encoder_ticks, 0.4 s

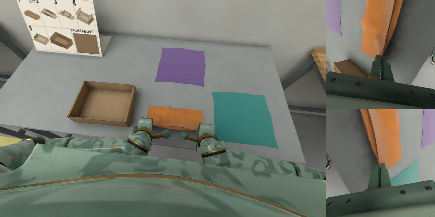R joints 22 38 -79 122 17 -98 22, 323 -128 811, 60 1 -80, 80 1 60, 3. L joints 21 31 -79 119 15 -102 24, 323 93 810, 63 -1 -78, -78 -1 -63, 4. Torso joints 384. Base. Head 7 63. Camera 113 7 1400, 45 5 -89, 12 -99 0
2301,2479,1147,3441,2241,934,2299,3,2284,2398,1151,3401,2215,887,2317,4,384,0,0,2048,2126,2765

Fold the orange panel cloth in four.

2283,2482,1145,3452,2241,923,2304,2,2264,2393,1152,3407,2219,867,2322,6,384,0,0,2048,2126,2765
